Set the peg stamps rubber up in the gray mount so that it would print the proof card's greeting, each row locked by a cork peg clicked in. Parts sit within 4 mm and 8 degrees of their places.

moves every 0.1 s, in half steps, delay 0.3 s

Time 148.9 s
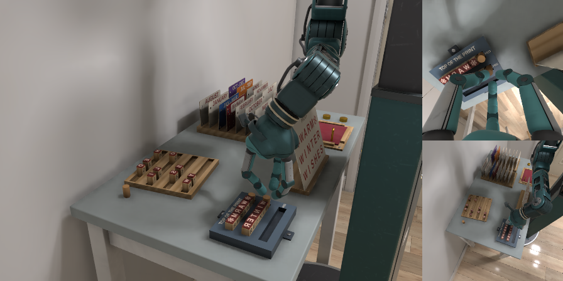C525 R529601412503600506600497502014t500484652i513508653m486508652e567537471

R501514504t500505500i495497500m504498500
R502520506t500505500m504497500
R503522508t500501501i498499499
R503522508t500503499i491495495m507496496
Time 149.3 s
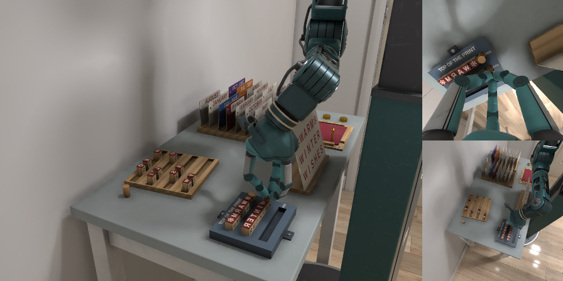C525 R529602412503600506600497502003t500490652i507504653m491505652e567537471

R502518506t500510495i483490490m514492491
Rt500515492i477487484m521488485
Rt500515491i476486483m521488484
hold
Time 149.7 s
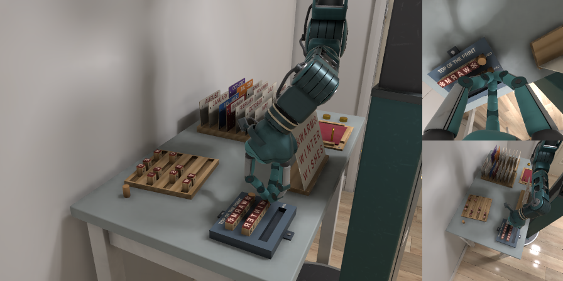C525 R529603412502600505600498502000t500494652i508504654m492505654e567537471

R506514506t500513493i479488486m519489487
R505506504t500510495i483490489m515491490
R506496501t500509495i485491490m513492491
R506486501t500504497i491495493m508496494
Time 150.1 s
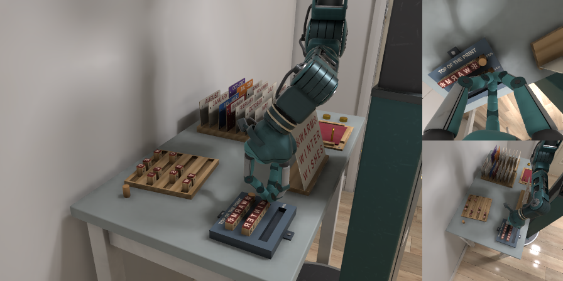C525 R528604412502600505600498502000t500495651i506504654m493504653e567537471

R500476500t500493499i503501497m497502498
R483480511503498498500t500487501i511506499m490506500
R462486523507498496500t500487502i511506500m490506501
R432490538511496495500t500491501
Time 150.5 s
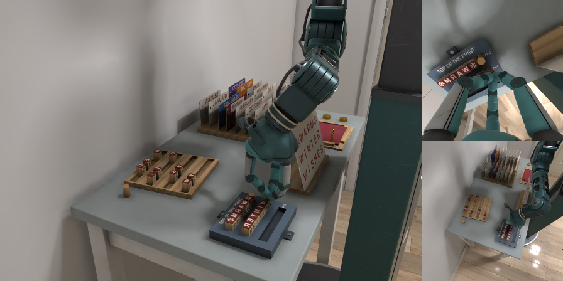C525 R529603412503600506600497502000t500494652i506504654m493504653e567537471

R406494550516494492500
R395498558518494491500
R393500559519494492500
R396502560519492492500
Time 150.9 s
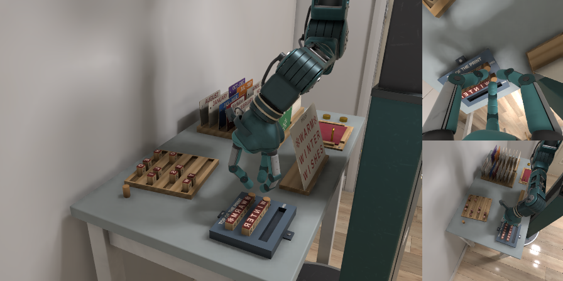C525 R521599418506599511600494504021t500481653i516509652m484509653e566537470

R396506560519492492500
R401508557518494495500
R412510549517494496500
R437512535512494497500
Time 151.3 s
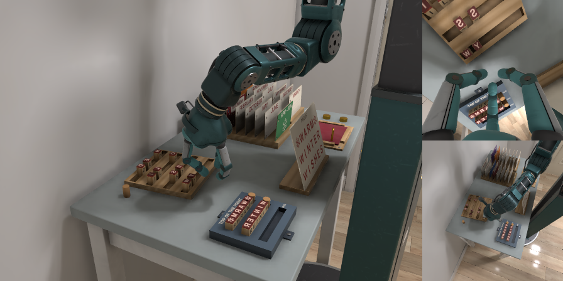C525 R498599431513596525599485507024t500480652i517510653m483510653e557536462

R462510523509496499500
R483504511
hold
hold
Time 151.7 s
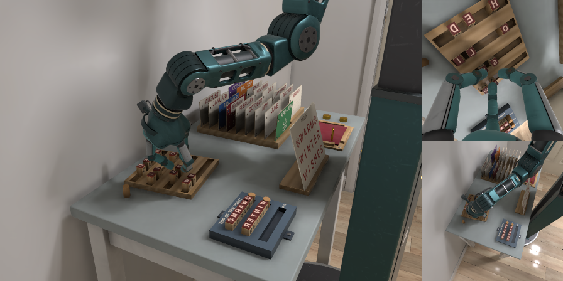C525 R480601442516592536597479509024t500480652i518510653m483510653e544533456

hold
R502512499
R502522499
R500520500
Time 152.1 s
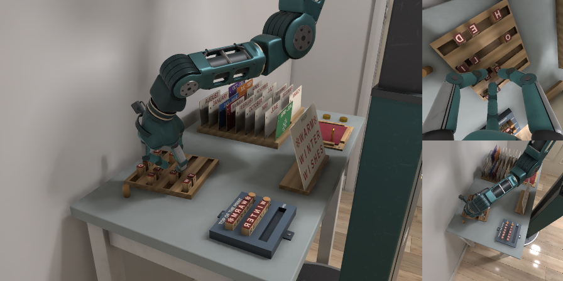C525 R478601443515591538597480510024t500480652i518510653m483510653e542532456

R500514500
R500510500
R500506500t500502501i497498500m503498500
Rt500501500i497498499m503498499
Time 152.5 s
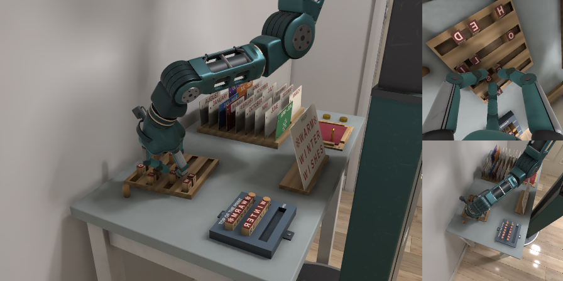C525 R478605443515591538597480510024t500480652i518510653m483510653e541532455

Rt500503499i495497498m505497498
Rt500501499i498499499m501499499
Rt500504499i496498498m504498498
Ri498499499
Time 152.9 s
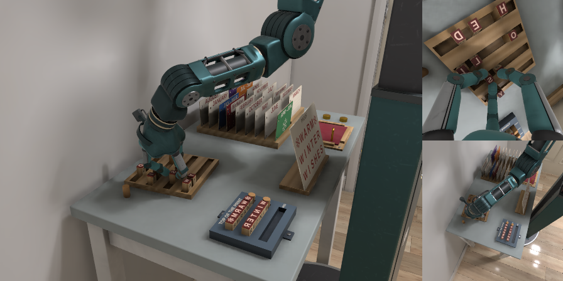C525 R478606443515591538597480510021t500481653i516509653m484509653e541532455

hold
hold
Ri500500501
R500500500m504497499
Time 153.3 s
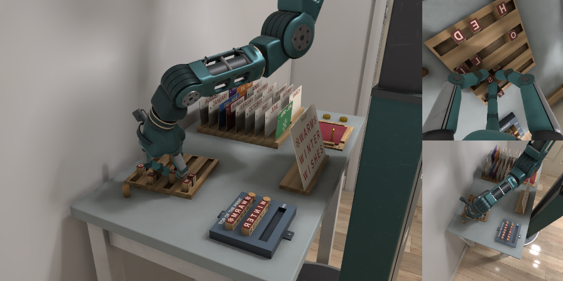C525 R478606443515591538597480510016t500482652i513507651m486508652e541532455

R500490500
R500480500
R500466500i498499499m503497498
R502458499
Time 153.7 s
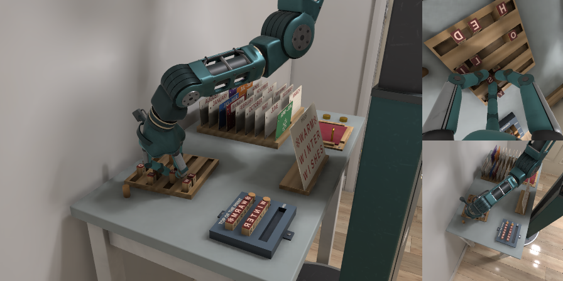C525 R478606443515591538597480510016t500482652i513507651m486508652e541532455

R513468484
R530482466499502498500
R549488441502504499500
R567490420502506499500
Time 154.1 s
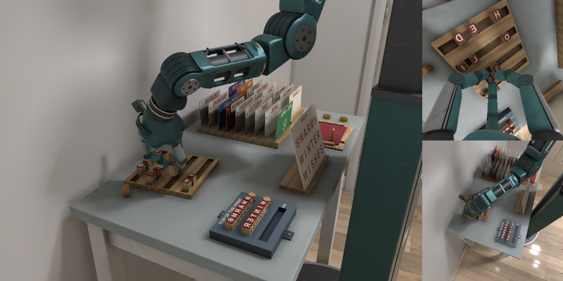C525 R478599443515591538597480510015t500482652i512507651m486508652e543533456

R574492410502506499500
R574494410502506499500
R577498410501506497500
R576500411501506497500
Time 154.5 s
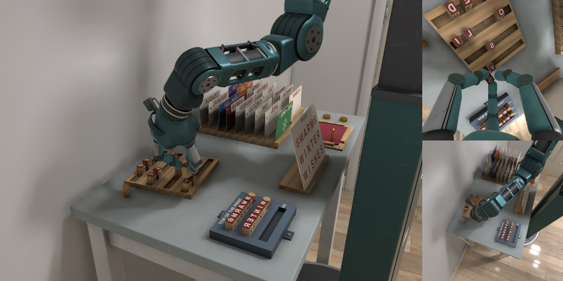C525 R486596433516591538598480508014t500482652i511506651m486508652e546533453

R574500410501506497500
R574502410499506498500
R570506417499506498500
R562508427502506499500
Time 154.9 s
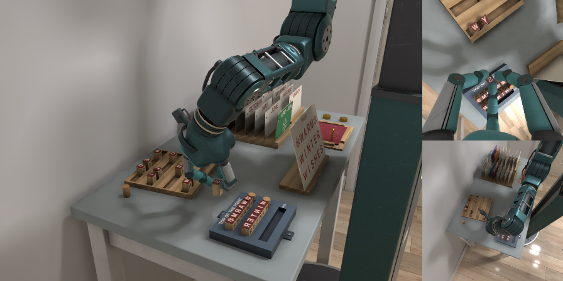C525 R503595413518591538598479504014t500482652i511506651m486508652e549531444

R546506446
R527506468499502498500
R513504487
hold
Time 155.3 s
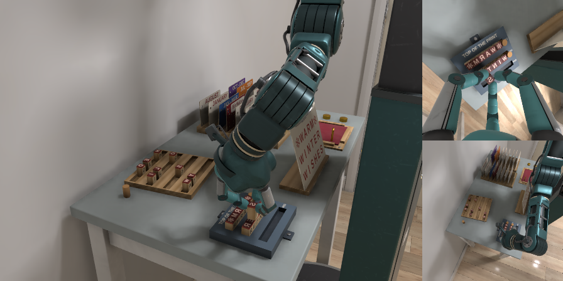C525 R520596393520590538598479499014t500482652i511506651m486508652e550526430

R498500501
hold
R500502500
R500512500500502500500
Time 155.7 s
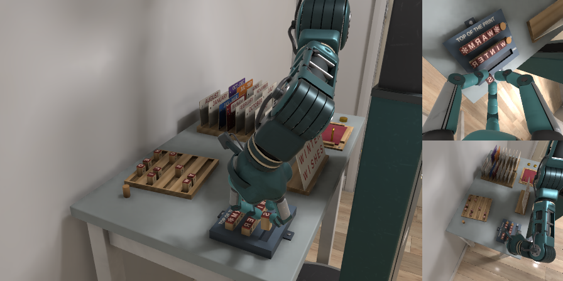C525 R524597388521590538598478498014t500482652i511506651m486508652e551523426

R498524501500504500500
R498522501
R499516498
R500514500
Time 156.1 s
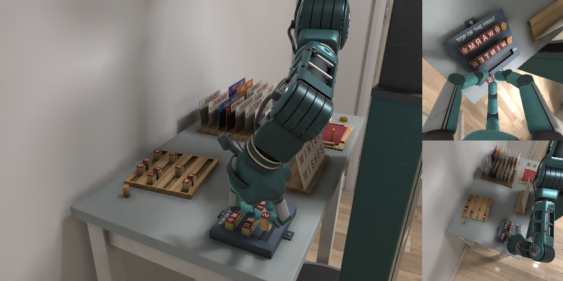C525 R524598388521590538598478497014t500482652i511506651m486508652e550523426

R500514500
R500512500
R501510497
R501508497
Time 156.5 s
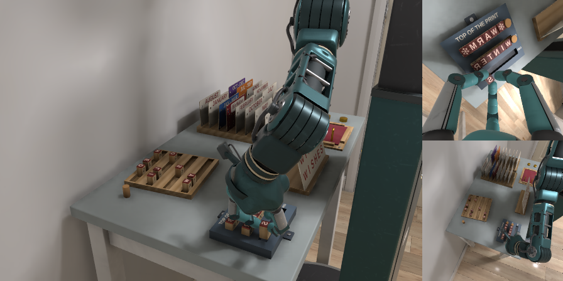C525 R524602388522590537597478496014t500482652i511506651m486508652e549521423

R498506497
hold
hold
R500500500
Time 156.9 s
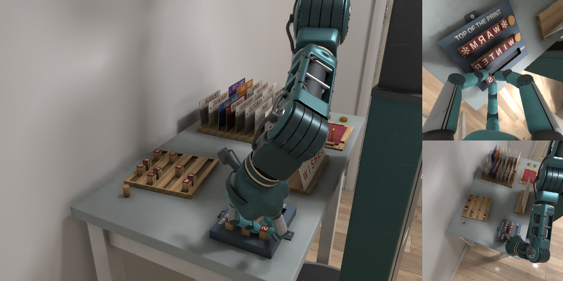C525 R524605388522590537597478496014t500482652i511506651m486508652e549520421

hold
Rt500502499m502498499
Rt500501500m501499500
Rt500499500i501500500m499500500
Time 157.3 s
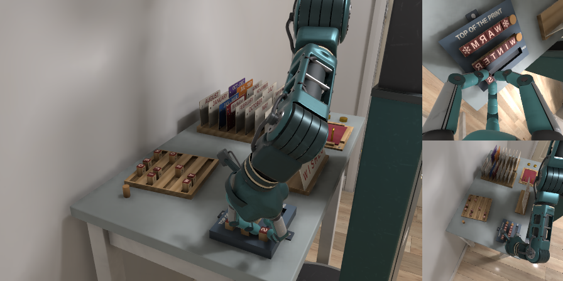C525 R524605388522590537597478496014t500482652i511506651m486508652e548519421

Rt500498500i501501500m499501500
Rt500498500i502501500m498501500
Rt500498500i502501500
Rt500498500i502501500
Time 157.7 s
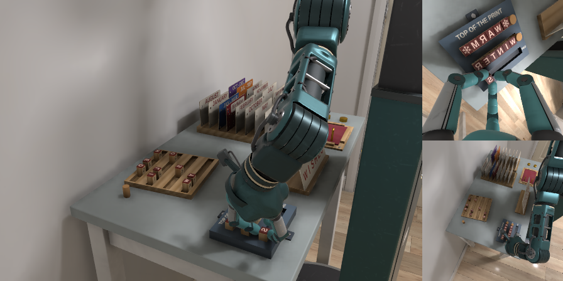C525 R524605388522590537597478496015t500482652i511506651m485508652e548519421

Rt500497500
Rt500496500i502501500m498501499
R500498500t500495500
Rt500495501
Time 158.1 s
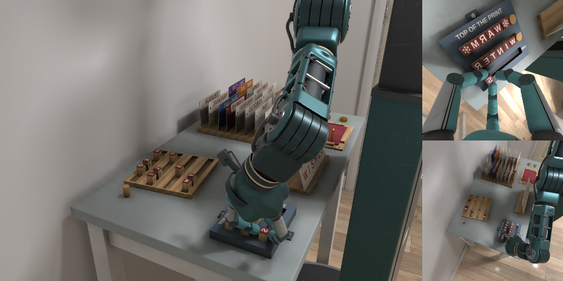C525 R524605388522590537597478496019t500481652i513508651m484509652e548519421

R500494500
R500488500t500496502
R501480502
R499474503t500500501i503502502m500500501
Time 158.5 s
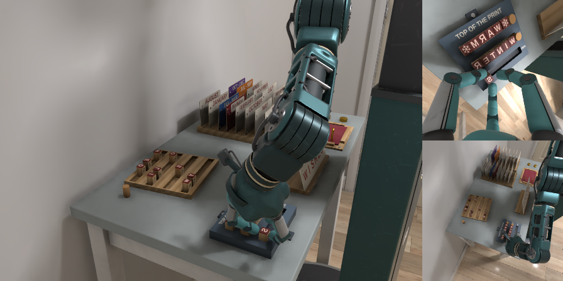C525 R524605388522590537597478496023t500478651i515508651m482510651e549519421

R485480517496506501500t500503499i500500501m501499500
R467488537488514501500t500505498i498499500m503498499
R442492568481526501500t500502499i500500501m501500500
R420492592475536502500t500503499i498499499m503498499
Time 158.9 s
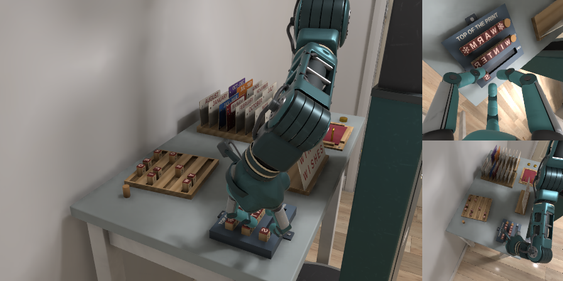C525 R524601388522590537597478496026t500475653i515509651m482510652e550522424

R410494603473540506500t500500501i503502501m499501501
R409496601471540510500t500501500i499500499m501499500
R411498600472540512500t500500501i503502501m498501501
R411500600474540512500
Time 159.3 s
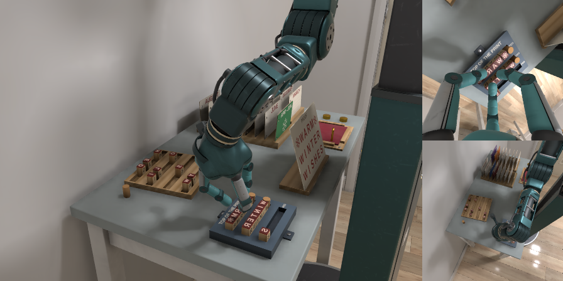C525 R509599403526595516595477478021t500480651i515509652m484509651e548530441

R411502600476540514500
R411504600476538518500
R411504600477540520500
R412506599477540520500
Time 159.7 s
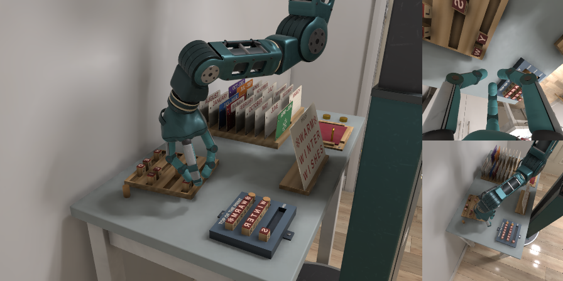C525 R490598425520597488586477455023t500480652i517510652m483510652e549534458

R417508591480536521500
R426510580484534520500
R447510557490526514500
R466508535495514511500
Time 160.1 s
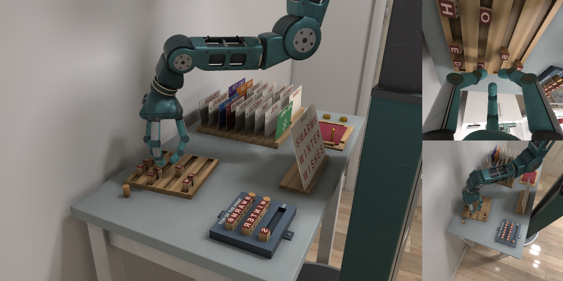C525 R470599446500595468573478435024t500480652i518510652m483510652e548535465

R483506514499506506500
hold
hold
hold
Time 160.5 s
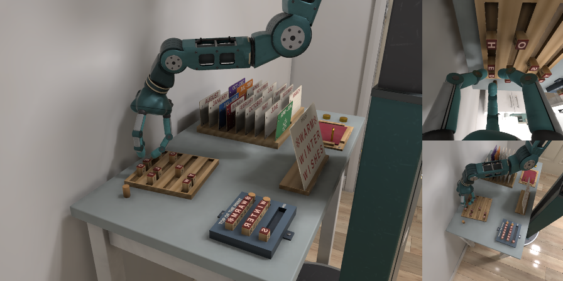C525 R459601457485591462564479426024t500480652i518510652m483510652e544534469

R500510500
R500520500500498500500
R500520500
R500516500
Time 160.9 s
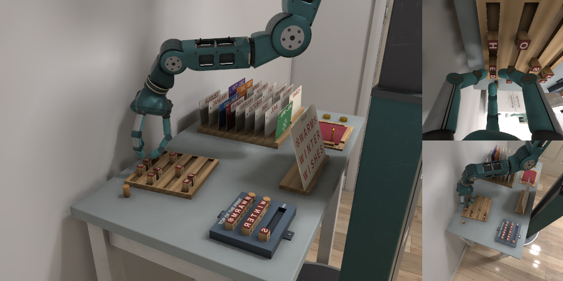C525 R459602457485591462563480425024t500480652i518510652m483510652e544534469

R500510500
R500504500t500503500i498499500m502499500
Rt500502499i497498499m503499499
Rt500504498i495497498m504498498
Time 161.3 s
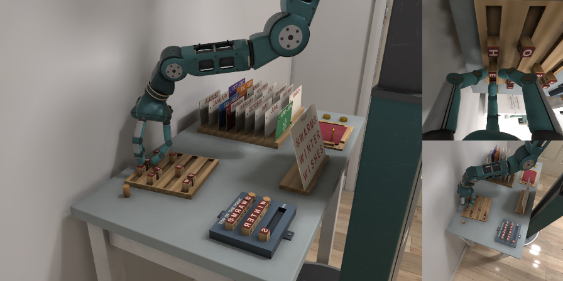C525 R459606457485591462564479426024t500480652i518510652m483510652e543534469

Rt500501500i499500500m501500500
Rt500503499i497498499m503498499
hold
hold
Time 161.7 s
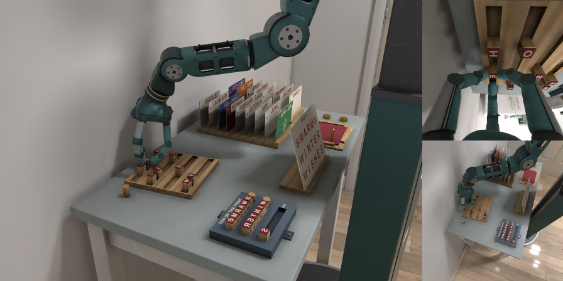C525 R459606457485591462564480426018t500482651i515509652m485509651e543534469

hold
hold
R500490500m499500500
R500478500i497498498
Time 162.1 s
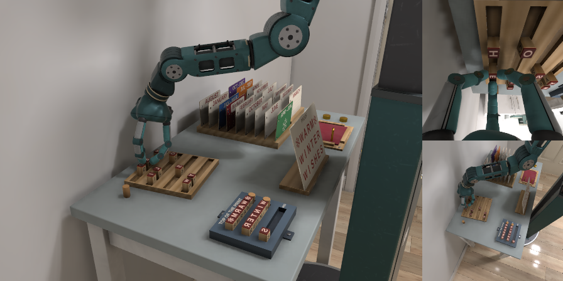C525 R459606457485591462564480426016t500483652i515509652m487507651e543534469

R500466500
R503460498
R516468484500502500500
R536484464
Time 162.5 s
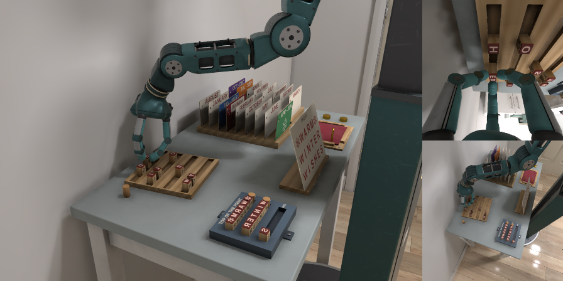C525 R459604457485591462564480426016t500483652i515509652m487507651e543534469

R562490437500502500500
R582492417497504499500
R592492407497506499500
R594494406497506499500
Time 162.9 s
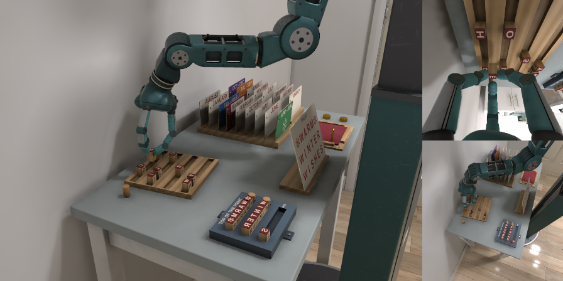C525 R464597452485591463563480425016t500483652i515508651m487508651e548535468

R592498407497504499500
R590500409497504499500
R592500407497504499500
R592502407499504498500
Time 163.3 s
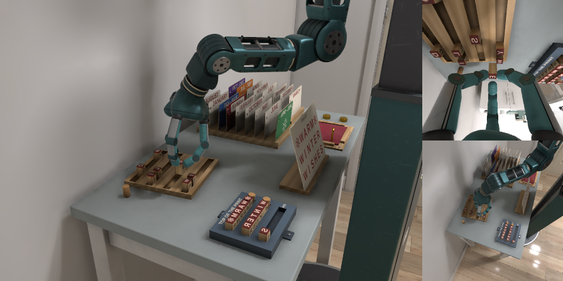C525 R484595432482591462560479422016t500483652i515508651m487508651e563537468

R591502406499504498500
R591504406497504499500
R587506411496504498500
R578508422498504497500
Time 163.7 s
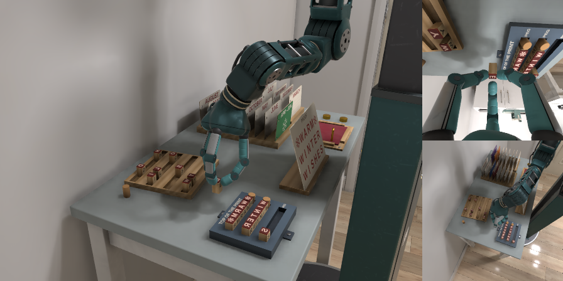C525 R505595412481591463557480420016t500483652i515508651m487508651e567537471

R555508442
R533508463499500498500
R517506482
hold
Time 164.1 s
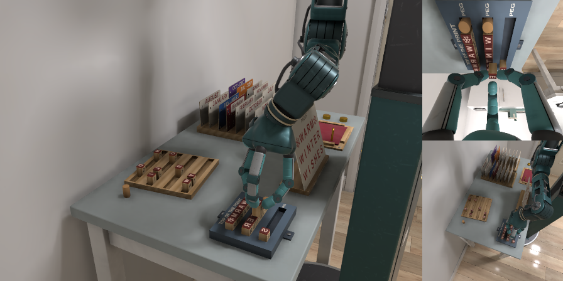C525 R522597394479590462554479419016t500483652i515508651m487508651e565537465

hold
hold
R498512501i498498500m501499500
R498522501
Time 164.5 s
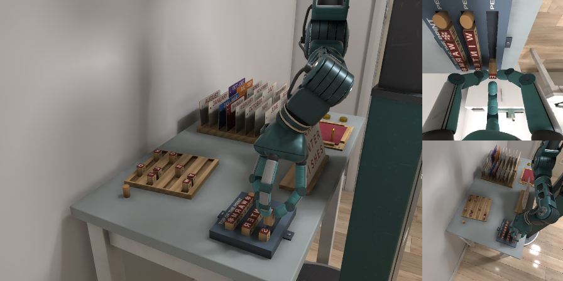C525 R525598391479590462554478419016t500483652i515508651m487508651e564537462

R498522501
R498516501
R500514500
R500512500
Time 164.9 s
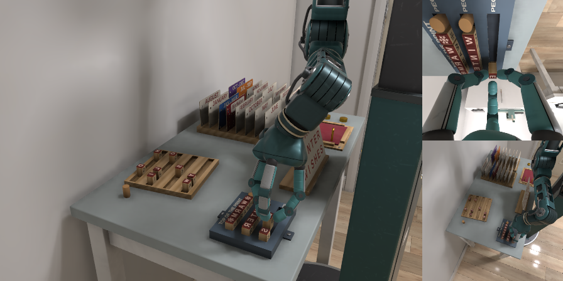C525 R525601391480590462554478419016t500483652i515509652m487507651e564537462

R500512500
R499512498
R498510497
R497506495
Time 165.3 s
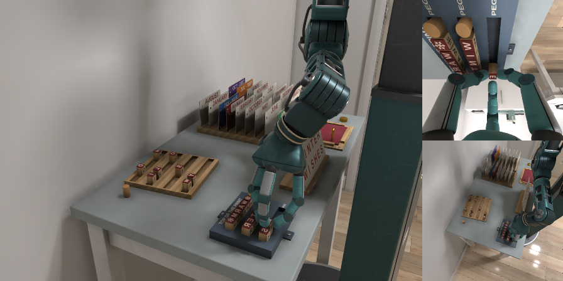C525 R525604391480590462554478419016t500483652i515509652m488507651e564537461

hold
hold
hold
Ri497498498
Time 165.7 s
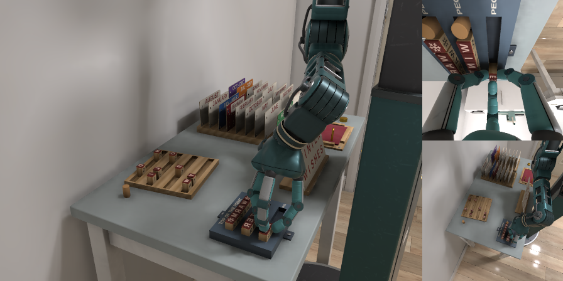C525 R525605390480590462554478419015t500483651i515509652m488507650e564536460

Rt500501500i498499499
Rt500499500i500500501
Ri501501500m499501500
Rt500498500i502501500m498501500
hold
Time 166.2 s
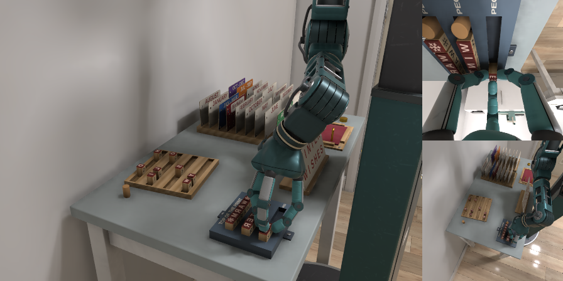C525 R525605390480590462554478419015t500483652i515509652m488507650e564536460

hold
R500500500t500496501i501501500m498501500
R502498499t500495501
R502496499
